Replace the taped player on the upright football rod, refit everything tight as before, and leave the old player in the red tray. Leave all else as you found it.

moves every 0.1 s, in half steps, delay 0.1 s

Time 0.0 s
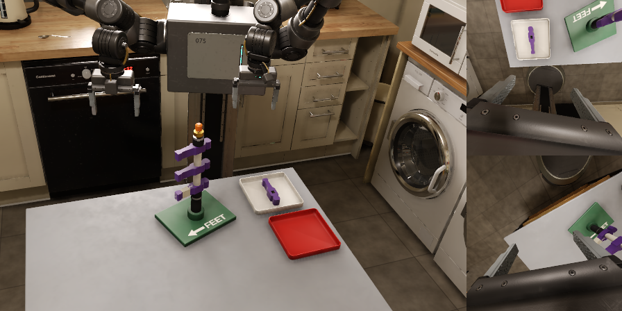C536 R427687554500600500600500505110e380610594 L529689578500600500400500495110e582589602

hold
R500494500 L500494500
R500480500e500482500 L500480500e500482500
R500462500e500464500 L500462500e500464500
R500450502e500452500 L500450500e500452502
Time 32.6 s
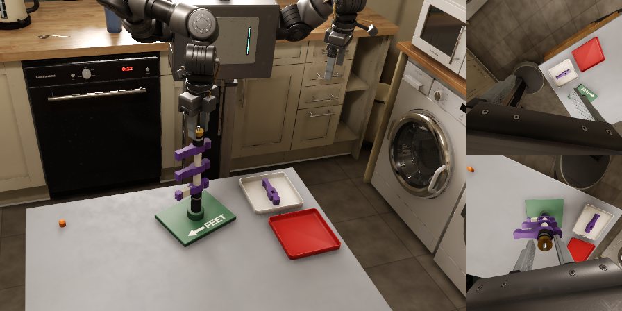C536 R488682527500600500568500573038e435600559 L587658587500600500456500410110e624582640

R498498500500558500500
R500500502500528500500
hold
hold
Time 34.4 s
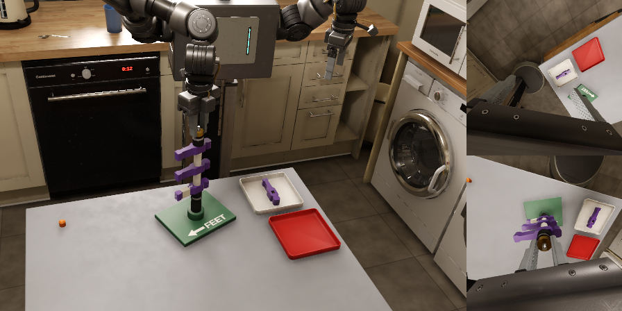C536 R488682527500600500563500578025e436597561 L588658587500600500456500410110e624582640

R498494500500388500500
R498494500500386500500e505490507
R498494500500386500500
R498494502500386500500e502498502
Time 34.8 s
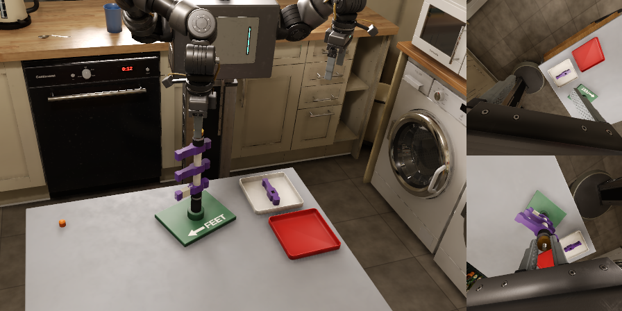C536 R488682527500600500490500599025e437594563 L588658587500600500456500410110e624582640

R498494502500388500500
R498494502498388500500e498500500
R498494502498388500500
R498494502500388500500e498500500
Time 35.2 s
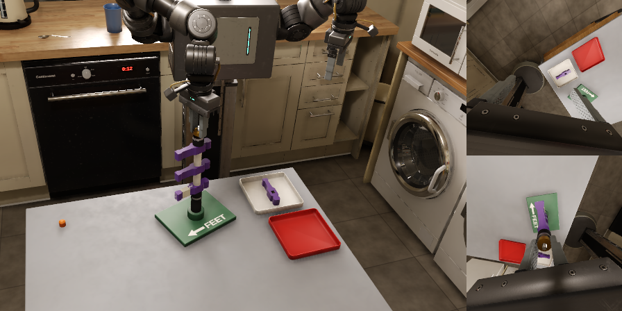C536 R488682527500600500422500562025e438594563 L588658587500600500456500410110e624582640

R498494502500388500500
R495494503500388500500e496500499
R495496503500388500500
R495496503500388500500e494500501
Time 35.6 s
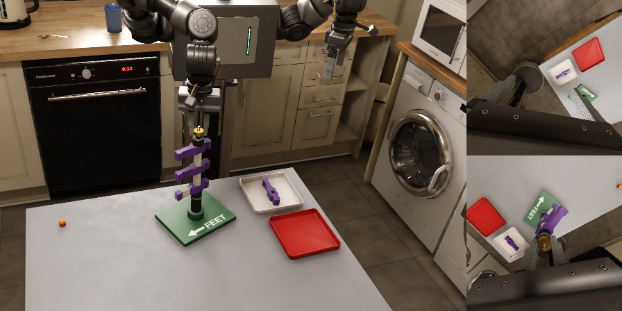C536 R489682527500600500401500489025e438594563 L588658587500600500456500410110e624582640

R495496503500388500500
R495496503500388500500e496502499
R495496503500388500500
R494496501500388500500e494502499
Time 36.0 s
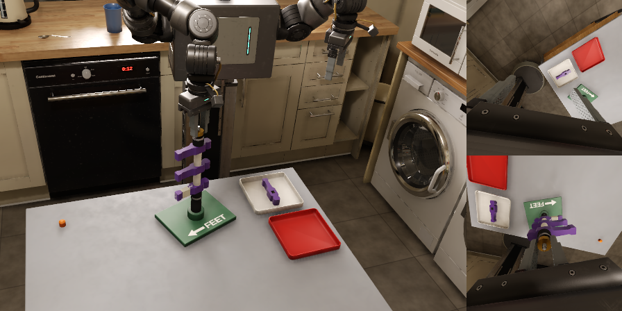C536 R489682527500600500438500422025e438594563 L588658587500600500456500410110e624582640

R494496501500386500500
R494496501500388500500e496498501
R494496501500388500500
R494496501500388500500e496500501
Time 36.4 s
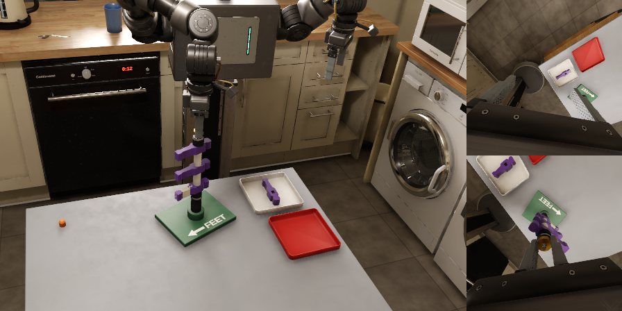C536 R489682527500600500512500401025e438594563 L588658587500600500456500410110e624582640

R494496501500386500500
R494496499500390500500
R494496499500406500500
R494496499500428500500
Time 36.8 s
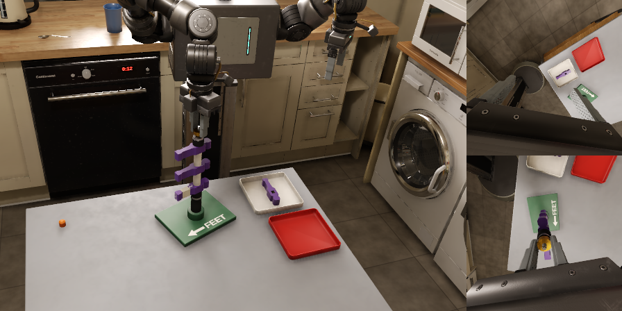C536 R489682527500600500579500438025e439593564 L588658587500600500456500410110e624582640

R494496499500458500500
hold
R494496499500498500500
R494496499500500500500
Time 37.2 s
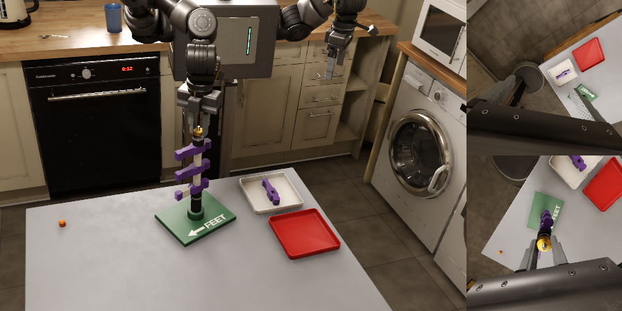C536 R489682527500600500595500469025e439591565 L588658587500600500456500410110e624582640

hold
hold
R494496499500502500513
hold
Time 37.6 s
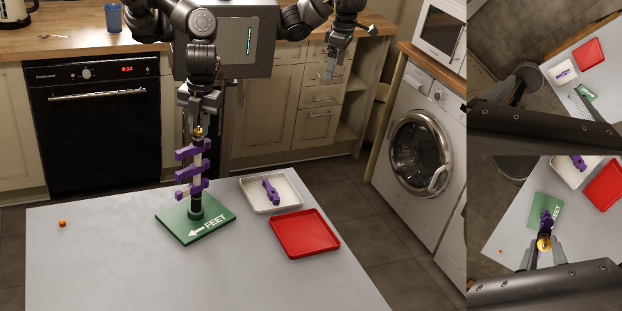C536 R489682527500600500595500469025e440591565 L588658587500600500456500410110e624582640

hold
R500500500
R502502500500508500500
R502504500500524500500
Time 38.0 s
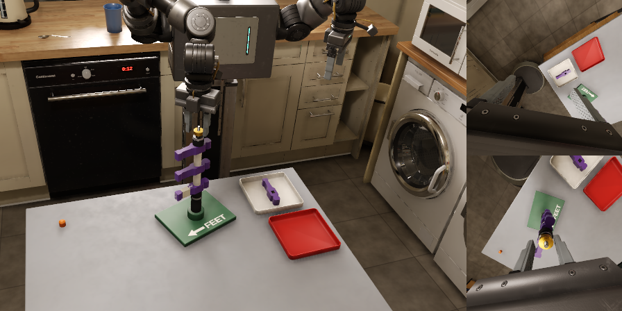C536 R488681527500600500595500469038e439591566 L587658587500600500456500410110e624582640

R500504500500550500500
R500502500500582500500
R500500500500602500500
R500500500500610500500
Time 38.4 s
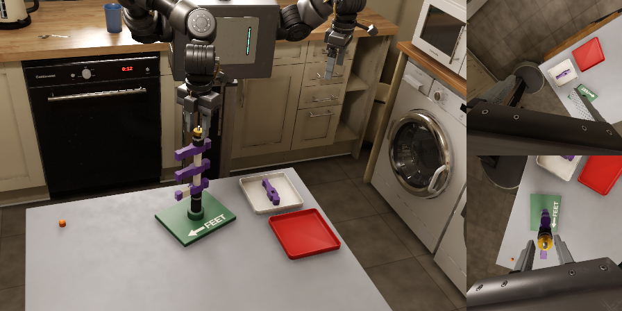C536 R488682527500600500579500439038e438593564 L587658587500600500456500410110e624582640

R500500500500610500500
R500500500500612500500
R498500500500612500500
R498500500500614500500
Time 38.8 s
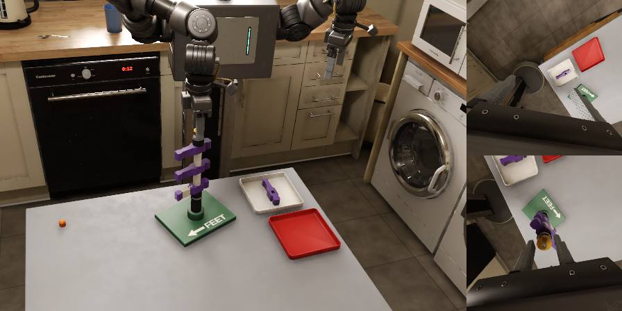C536 R488682527500600500514500401038e436597561 L587658587500600500456500410110e624582640

R500500500500612500500e499506496
R502500502500610500500
R502498502500612500500e502498500
R500500502500612500500e502496502
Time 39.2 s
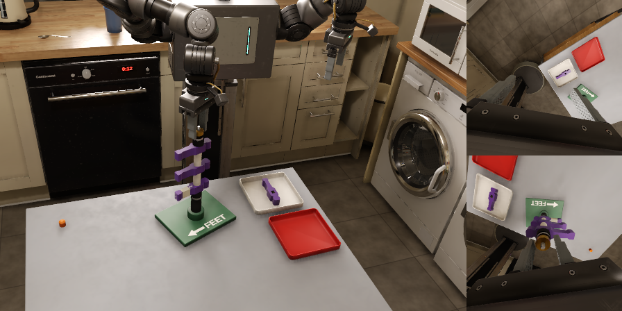C536 R488682527500600500439500421038e435600559 L587658587500600500456500410110e624582640

R500498500500612500500e504494503
R498500500500614500500e502496502
R500500500500612500500
R500500500500612500500e500500500
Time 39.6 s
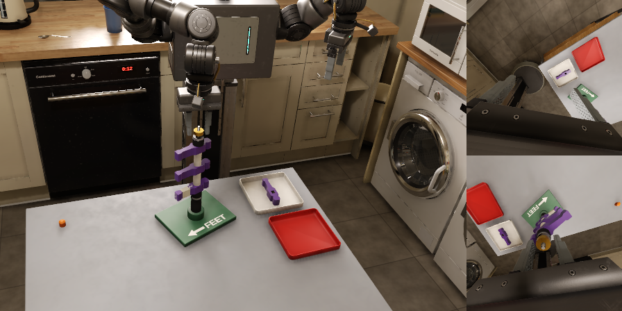C536 R488682527500600500401500487038e435599559 L587658587500600500456500410110e624582640

R500500500500612500500
R500500500500612500500e502496502
R500500502500614500500e500498502
R500498500500612500500e500498502
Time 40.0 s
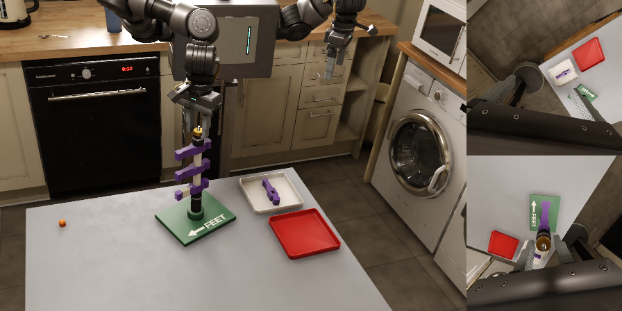C536 R488682527500600500421500561038e435600559 L587658587500600500456500410110e624582640

R500500500500612498500e498500500
R498500500500612498500
R498500502502612500500e500498502
R500500500502612500500
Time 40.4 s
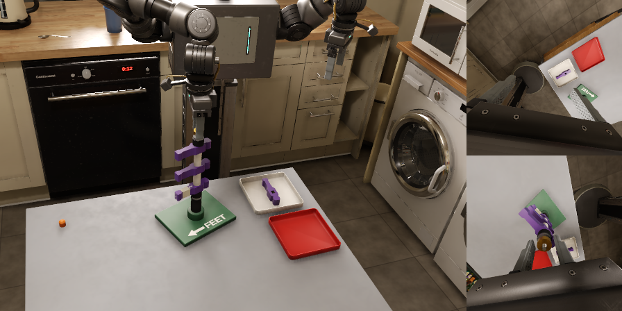C536 R488682527500600500488500599038e435600559 L587658587500600500456500410110e624582640

R502498500500612500500e504494503
R500500500500612500500e500498500
R500500500500602500500
R500502502500586500500e500502500
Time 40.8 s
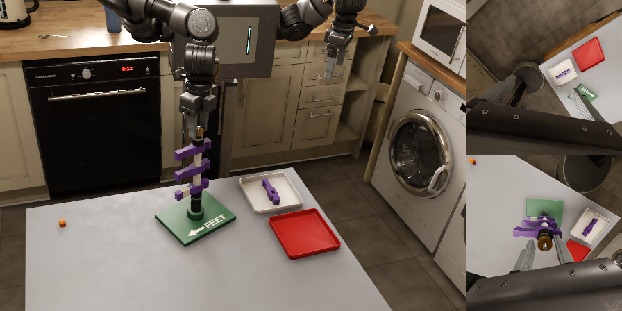C536 R488682527500600500562500579038e435599559 L587658587500600500456500410110e624582640

R500500500500558500500
R500498500500528500500e503490507
hold
hold
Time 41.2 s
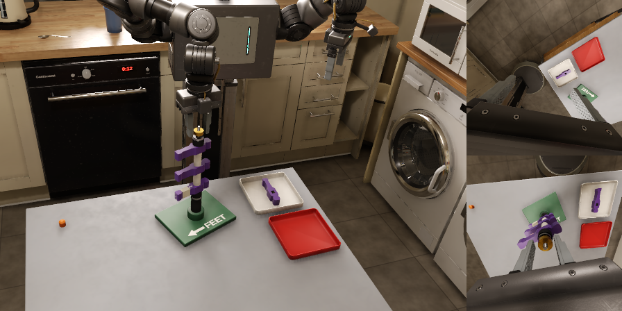C536 R488682527500600500589500545038e436599559 L587658587500600500456500410110e624582640

R500500500500500500462
hold
hold
hold
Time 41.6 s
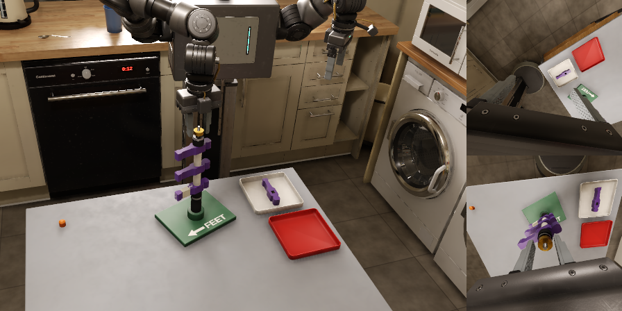C536 R488682527500600500590500545037e436599560 L587658587500600500456500410110e624582640

hold
R496500499
hold
hold
R496496499500484500500
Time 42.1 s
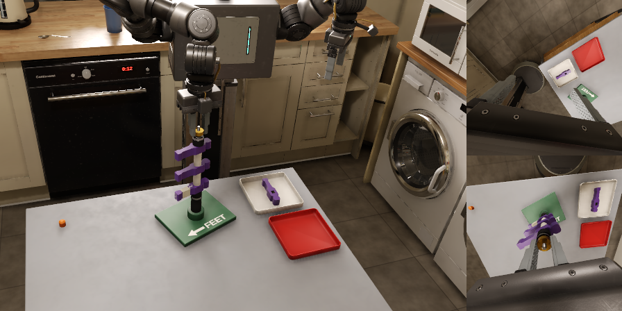C536 R489682527500600500589500545025e436599559 L588658587500600500456500410110e624582640

R496494499500464500500
R496494499500432500500
R496494499500406500500
R496494499500390500500e509476518
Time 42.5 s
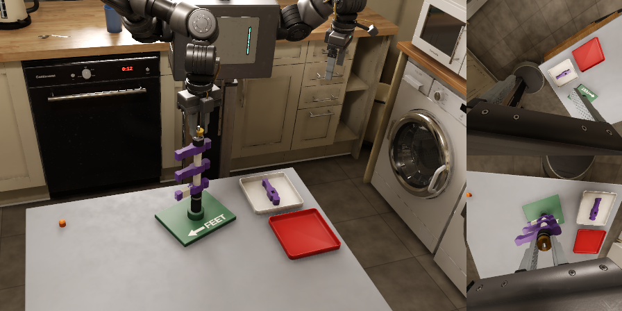C536 R488682527500600500576500565025e436598560 L588658587500600500456500410110e624582640

R496494499500388500500
R496494499500386500500
R496494499500386500500e503490507
R496494501498386500500
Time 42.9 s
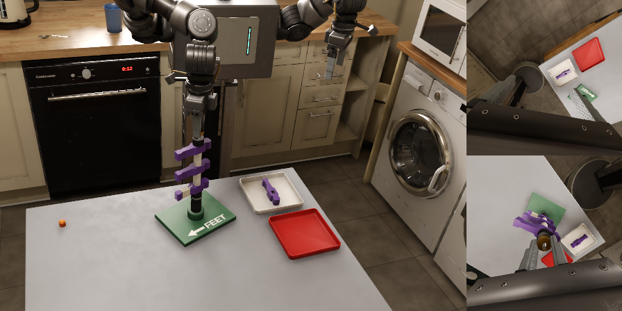C536 R488682527500600500510500600025e438594563 L588658587500600500456500410110e624582640

R496494501498386500500e498498502
R496494501500386500500
R496494501500386500500e498500500
R496494501498388500500
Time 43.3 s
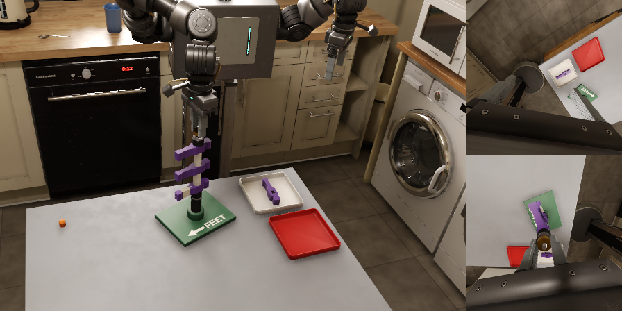C536 R488682527500600501436500577025e438594563 L588658587500600500456500410110e624582640

R496494501500386500500e496500499
R496494501500386500500
R496494501498388500500e496500499
R496494501498386500500
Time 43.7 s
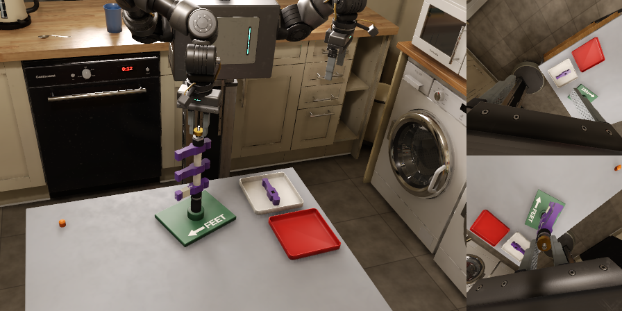C536 R489682527500600500400500509025e438594563 L588658587500600500456500410110e624582640

R496494501500386500500e496502499
R496496501500386500500
R496496501500386500500e496500499
R496496501500386500500
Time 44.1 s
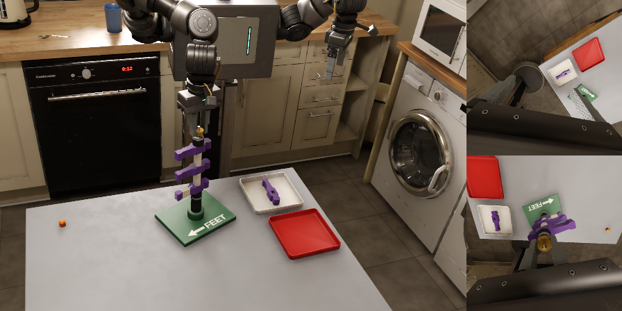C536 R489682527500600500423500436025e438594563 L588658587500600500456500410110e624582640

R496496501500386500500e494500501
R496496501500386500500
R496496501500386500500e494502499
R496496501500388500500
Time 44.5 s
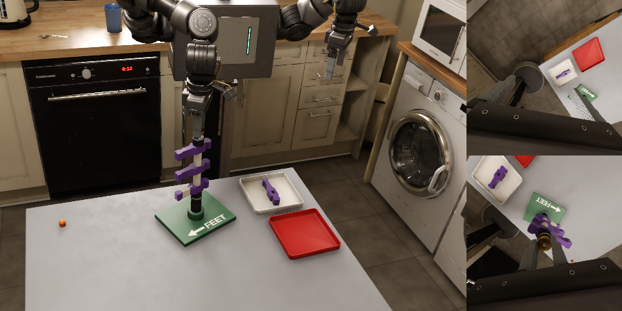C536 R489682527500600500493500400025e438594563 L588658587500600500456500410110e624582640

R494496501500386500500e496500499
R494496501500386500500
R494496501500390500500
R496496499500404500500
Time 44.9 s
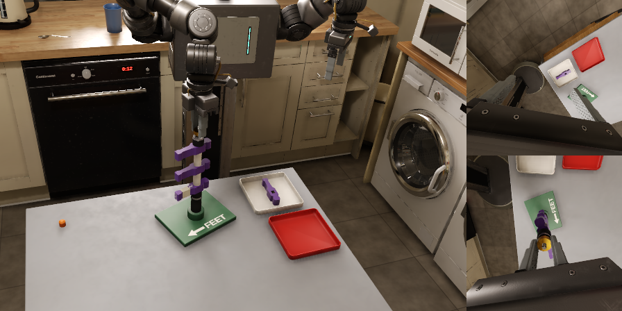C536 R489682527500600500565500424025e438593563 L588658587500600500456500410110e624582640

R496496499500424500500
R496496499500454500500
hold
hold
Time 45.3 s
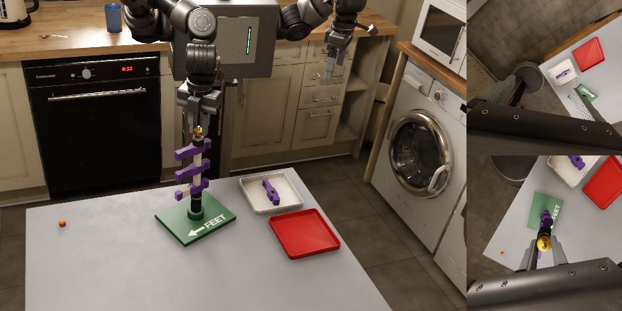C536 R489682527500600500595500468025e439591565 L588658587500600500456500410110e624582640

hold
R496496499500500500513
hold
hold
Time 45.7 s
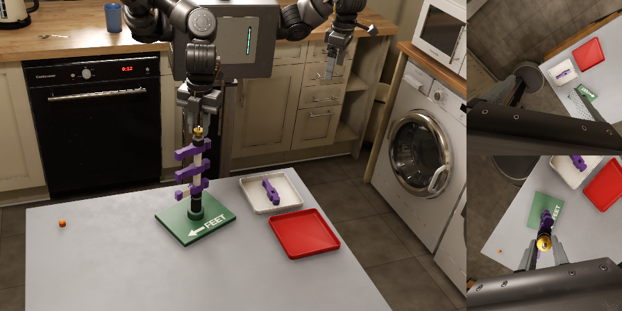C536 R488682527500600500595500469035e439591565 L588658587500600500456500410110e624582640

hold
R500500500500508500500
R500502500500524500500
R500504500500550500500
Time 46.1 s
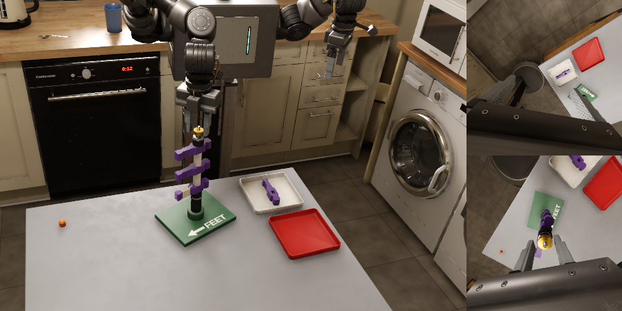C536 R488681527500600500594500466038e439591565 L587658587500600500456500410110e624582640

R500502500500580500500
R500500500500602500500
R498500502500610500500
R500500502500614500500
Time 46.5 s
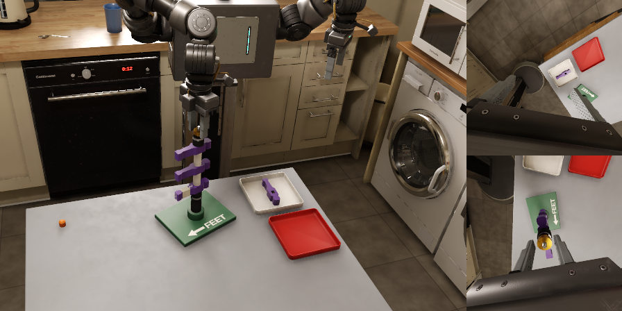C536 R488682527500600500560500420038e438594563 L587658587500600500456500410110e624582640

R500500500500614500500
R500500500500612500500
R500500500500612500500
R500500500500612500500e497508495
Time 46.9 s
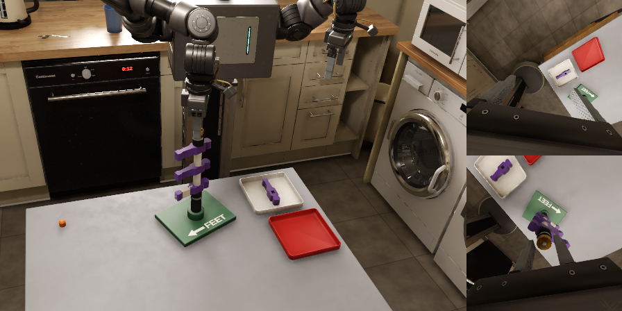C536 R488682527500600500486500401038e436598560 L587658587500600500456500410110e624582640

R500500500500614500500e502500500
R500500502500612500500e502496502
R500500502500612500500e502498502
R500500500500612500500
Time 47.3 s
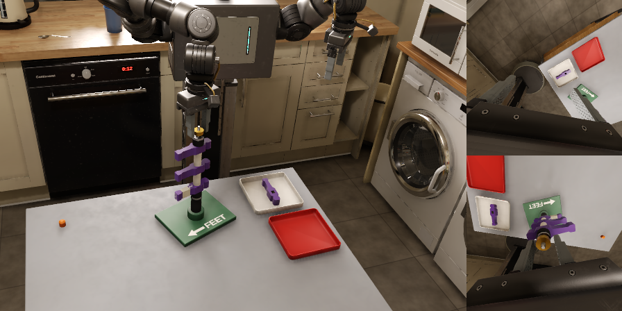C536 R488682527500600500420500441038e435599559 L587658587500600500456500410110e624582640

R500500500500614500500e502498502
R500500500500612500500
R500498500500612500500e502494502
R500500500500612500500e500500500
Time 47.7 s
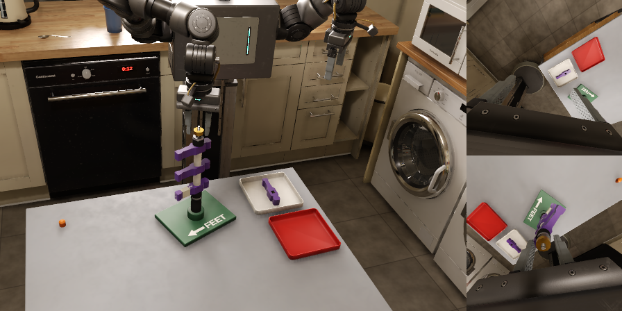C536 R488682527500600500401500515038e436599559 L587658587500600500456500410110e624582640

R500498500500612500500e500498500
R500500502500612500500e498500500
R498500500500614500500
R498500500500610500500e500500502
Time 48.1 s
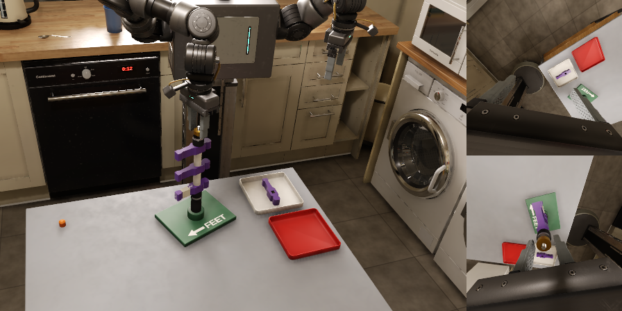C536 R488682527500600500441500581038e436599559 L587658587500600500456500410110e624582640

R500500500500612498500
R502498500500612500500e501494504
R500500502500612500500e502496502
R500500500500612500500e503492505
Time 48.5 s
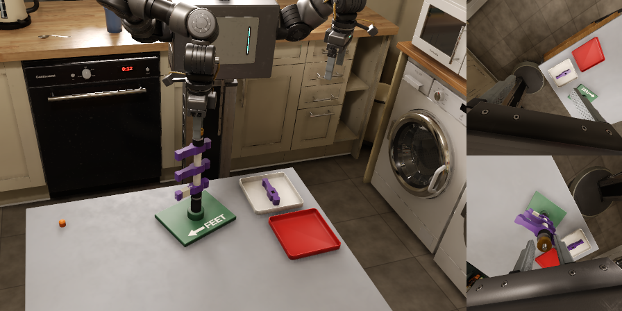C536 R488682527500600500516500599038e435600559 L587658587500600500456500410110e624582640

R500500500500612500500e500500500
R500500500500604500500
R500500500500586498500e497508495
R500500500500558498500
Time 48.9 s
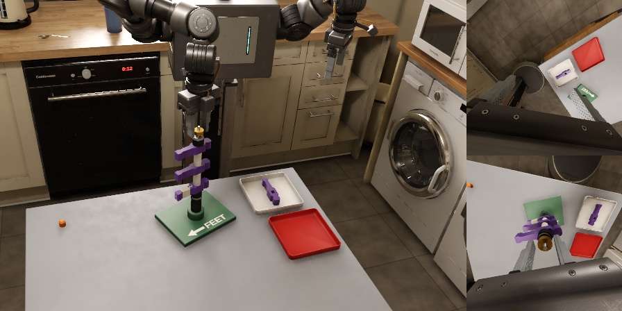C536 R488682527500600500579500562038e436600559 L587658587500600500456500410110e624582640

R498498500500528500500
R500500502500508500500
hold
R500500500500500500462
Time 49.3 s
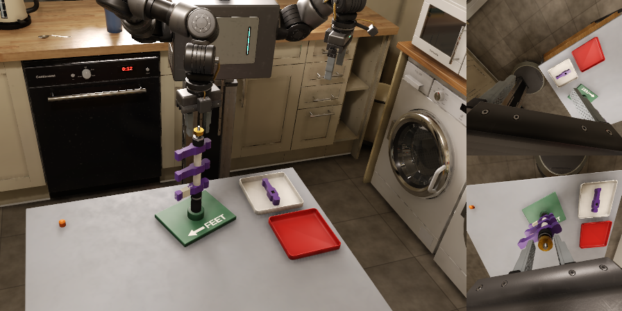C536 R488682527500600500589500545038e435600559 L587658587500600500456500410110e624582640

hold
hold
hold
hold
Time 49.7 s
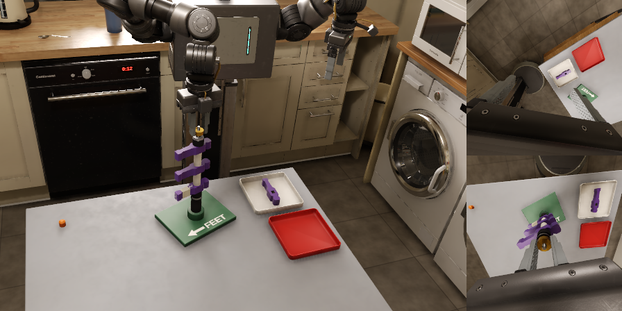C536 R488682527500600500589500546025e435600559 L588658587500600500456500410110e624582640

hold
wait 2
R496496499500484500500e503488507
R496494499500464500500
R496494499500432500500
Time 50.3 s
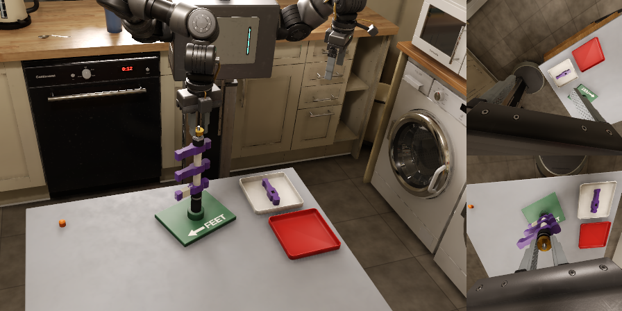C536 R488682527500600500587500549025e435600559 L588658587500600500456500410110e624582640

R496494499500404500500
R496494499500390500500e511476516
R498494500500384500500
R498494500500384500500
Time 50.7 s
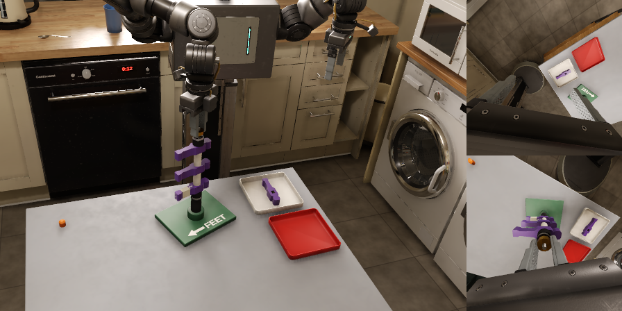C536 R488682527500600500546499589025e436597561 L587658587500600500456500410110e624582640

R498494500498384500500
R498494500498386500500e503490507
R498494502500386500500e500498502
R498494502500384500500
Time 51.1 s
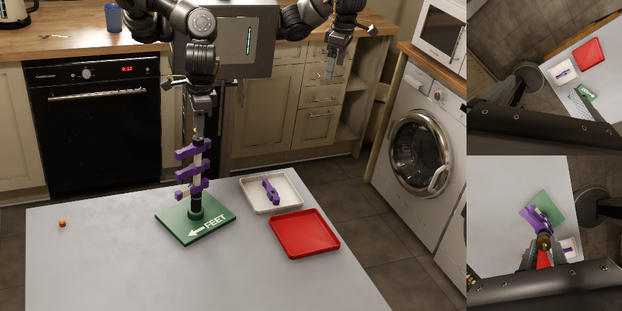C536 R488682527500600500468500595025e438594563 L588658587500600500456500410110e624582640

R498494502498384500500e500498502
R498496502498386500500
R498496502500386500500e496500499
R496496501500386500500
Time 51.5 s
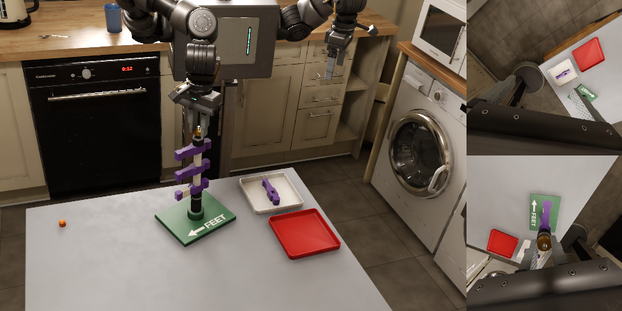C536 R488682527500600500409500542025e438594563 L588658587500600500456500410110e624582640

R496496501500386500500e494500499
R496496501500384500500
R496496501500388500500e494500501
R496496501500404500500
